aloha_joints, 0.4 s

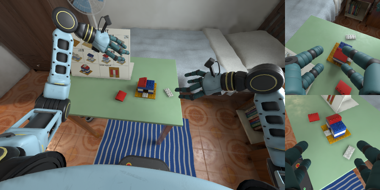R joints 17 44 -5 131 79 -81 73, 439 -136 917, 36 68 -64, 88 -47 0, 83, tips 19 -50 131, 19 50 131, -19 50 131, -19 -50 131. L joints 46 27 -10 99 74 -97 62, 553 150 977, 33 -68 -65, -90 -43 0, 31, tips 19 24 131, 19 -23 131, -19 -24 131, -19 24 131. Torso joints 571. Base. Camera 125 9 1261, 58 7 -81, 12 -99 0
[0.810, 0.476, -0.176, 1.727, 1.284, -1.698, 1.079, 0.28, 0.019, 0.024, 0.131, 0.019, -0.023, 0.131, -0.019, -0.024, 0.131, -0.019, 0.024, 0.131, 0.293, 0.762, -0.079, 2.289, 1.374, -1.421, 1.270, 0.75, 0.019, -0.050, 0.131, 0.019, 0.050, 0.131, -0.019, 0.050, 0.131, -0.019, -0.050, 0.131, 0.571, 0.000, 0.000, 0.000]

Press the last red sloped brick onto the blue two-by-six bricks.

[0.815, 0.482, -0.161, 1.734, 1.286, -1.698, 1.097, 0.28, 0.019, 0.024, 0.131, 0.019, -0.024, 0.131, -0.019, -0.024, 0.131, -0.019, 0.024, 0.131, 0.430, 0.556, -0.441, 2.270, 1.125, -1.359, 1.352, 0.75, 0.019, -0.050, 0.131, 0.019, 0.050, 0.131, -0.019, 0.050, 0.131, -0.019, -0.050, 0.131, 0.571, 0.000, 0.000, 0.000]
